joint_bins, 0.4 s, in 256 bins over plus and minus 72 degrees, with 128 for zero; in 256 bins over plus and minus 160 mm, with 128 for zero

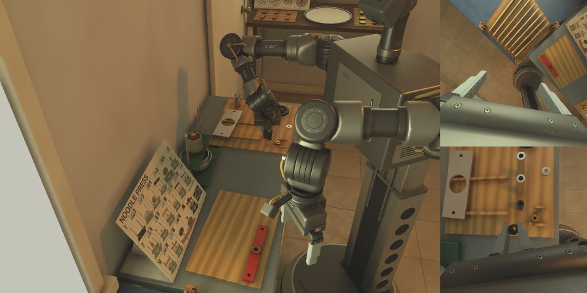R joints 84 50 -142 138 -79 -36 112, 214 -463 110, -14 -41 -90, -95 32 0, 18. L joints -39 142 44 95 -77 37 134, 517 391 472, 0 0 -100, 0 -100 0, 110. Torso joints 833. Base. Camera 831 888 1168, -22 -76 -61, -95 31 -4

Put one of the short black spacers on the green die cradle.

139 123 137 117 127 143 107 1 128 128 128 128 128 128 128 255 128 128 128 128
